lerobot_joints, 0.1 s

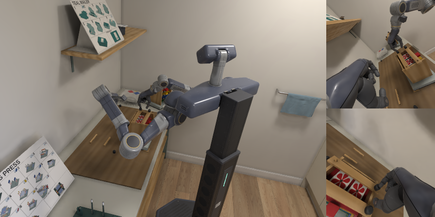R joints 6 68 -63 86 46 -80 28, 513 94 240, 1 1 -100, 77 63 1, 17, tips 15 24 124, 16 69 125, 6 43 74, -10 40 66, -22 39 60. L joints 96 82 -63 95 121 -80 -44, 402 379 356, 18 -19 -97, -68 68 -26, 19, tips 16 -23 107, 17 -71 107, 6 -43 74, -10 -40 66, -21 -39 60. Torso joints 620. Base. Camera -642 948 1024, 65 -59 -48, -63 -77 9
{"right_j1.pos": 5.7, "right_j2.pos": 68.5, "right_j3.pos": -63.1, "right_j4.pos": 85.8, "right_j5.pos": 46.3, "right_j6.pos": -79.9, "right_j7.pos": 28.2, "right_grip.pos": 18, "right_thumb_x.pos": 14.7, "right_thumb_y.pos": 23.9, "right_thumb_z.pos": 124.3, "right_index_x.pos": 15.6, "right_index_y.pos": 69.4, "right_index_z.pos": 124.8, "right_middle_x.pos": 6.2, "right_middle_y.pos": 43.2, "right_middle_z.pos": 73.9, "right_ring_x.pos": -10.3, "right_ring_y.pos": 40.1, "right_ring_z.pos": 65.8, "right_little_x.pos": -21.8, "right_little_y.pos": 38.7, "right_little_z.pos": 59.6, "left_j1.pos": 96.4, "left_j2.pos": 81.7, "left_j3.pos": -63.0, "left_j4.pos": 95.2, "left_j5.pos": 121.2, "left_j6.pos": -80.4, "left_j7.pos": -43.5, "left_grip.pos": 20, "left_thumb_x.pos": 16.4, "left_thumb_y.pos": -23.1, "left_thumb_z.pos": 106.5, "left_index_x.pos": 16.9, "left_index_y.pos": -70.7, "left_index_z.pos": 107.5, "left_middle_x.pos": 6.2, "left_middle_y.pos": -43.4, "left_middle_z.pos": 73.9, "left_ring_x.pos": -10.0, "left_ring_y.pos": -40.5, "left_ring_z.pos": 65.8, "left_little_x.pos": -21.4, "left_little_y.pos": -38.9, "left_little_z.pos": 59.6, "t1.pos": 619.6, "forward.pos": 0.0, "left.pos": 0.0, "turn_left.pos": 0.0}

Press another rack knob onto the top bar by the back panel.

{"right_j1.pos": 5.8, "right_j2.pos": 67.2, "right_j3.pos": -63.8, "right_j4.pos": 85.4, "right_j5.pos": 45.5, "right_j6.pos": -78.9, "right_j7.pos": 27.8, "right_grip.pos": 18, "right_thumb_x.pos": 14.5, "right_thumb_y.pos": 24.0, "right_thumb_z.pos": 124.3, "right_index_x.pos": 15.4, "right_index_y.pos": 69.7, "right_index_z.pos": 125.0, "right_middle_x.pos": 6.1, "right_middle_y.pos": 43.3, "right_middle_z.pos": 74.2, "right_ring_x.pos": -10.4, "right_ring_y.pos": 40.0, "right_ring_z.pos": 65.7, "right_little_x.pos": -21.5, "right_little_y.pos": 38.7, "right_little_z.pos": 59.7, "left_j1.pos": 96.2, "left_j2.pos": 81.8, "left_j3.pos": -63.1, "left_j4.pos": 95.0, "left_j5.pos": 121.1, "left_j6.pos": -80.3, "left_j7.pos": -43.5, "left_grip.pos": 20, "left_thumb_x.pos": 15.9, "left_thumb_y.pos": -23.0, "left_thumb_z.pos": 106.6, "left_index_x.pos": 16.5, "left_index_y.pos": -71.5, "left_index_z.pos": 108.3, "left_middle_x.pos": 6.3, "left_middle_y.pos": -43.4, "left_middle_z.pos": 74.0, "left_ring_x.pos": -10.0, "left_ring_y.pos": -40.6, "left_ring_z.pos": 65.4, "left_little_x.pos": -21.1, "left_little_y.pos": -38.9, "left_little_z.pos": 59.5, "t1.pos": 619.4, "forward.pos": 0.1, "left.pos": 0.0, "turn_left.pos": 0.0}
